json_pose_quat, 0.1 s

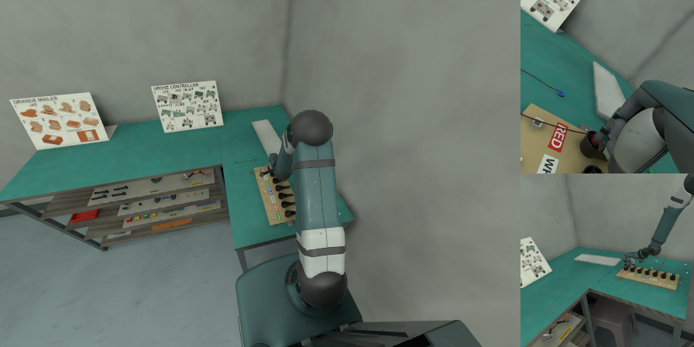R 651 -72 41, 37 1 -93, 90 -23 36, 0, tips 21 44 80, 17 48 125, 6 43 74. Base. Head -14 49. Camera 11 154 747, 64 -16 -75, -25 -97 0
{"arm": {"position": [0.651, -0.072, 0.041], "rotation": [0.115, 0.768, 0.612, 0.151], "gripper": 0.000, "thumb": [0.021, 0.044, 0.080], "index": [0.017, 0.048, 0.125], "middle": [0.006, 0.043, 0.074]}, "base": [0.000, 0.000, 0.000], "head": [-0.251, 0.855]}

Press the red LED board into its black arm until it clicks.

{"arm": {"position": [0.650, -0.072, 0.022], "rotation": [0.106, 0.769, 0.614, 0.142], "index": [0.017, 0.048, 0.124], "middle": [0.007, 0.043, 0.074]}}
